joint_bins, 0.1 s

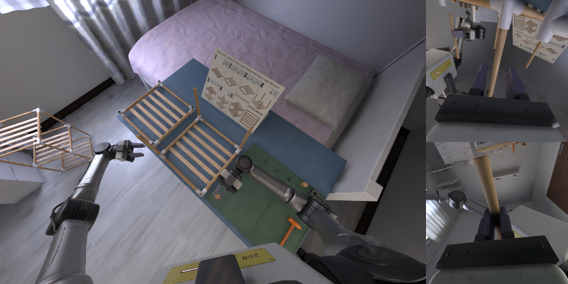R joints 4 27 -42 108 112 -83 92, 218 -28 160, -62 78 0, -78 -62 0, 14. L joints 33 36 -43 44 141 -98 64, 494 307 110, -11 -99 0, 99 -11 0, 36. Torso joints 442. Base. Camera 215 -10 785, 36 -6 -93, -17 -98 0

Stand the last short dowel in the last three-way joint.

129 123 128 121 132 126 126 1 128 128 128 128 128 128 128 99 128 128 128 128
